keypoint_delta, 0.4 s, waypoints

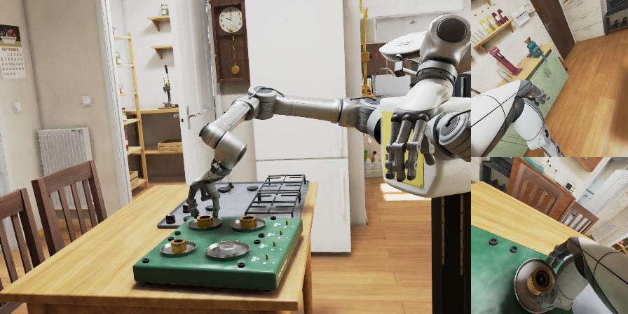R -130 437 1467, -1 100 -1, -84 0 54, 59, tips 13 13 134, 26 89 136, 7 89 135, -11 45 64. L 292 187 827, 0 100 1, 69 -1 72, 104, tips 9 10 133, 25 -112 135, 6 -113 135, -11 -113 131. Base. Camera 539, -1 18 98, 100 8 0

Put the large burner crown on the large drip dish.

R493458643510499475494500523t499489500i500511500m500510500r500499507 L500499501 B500500500
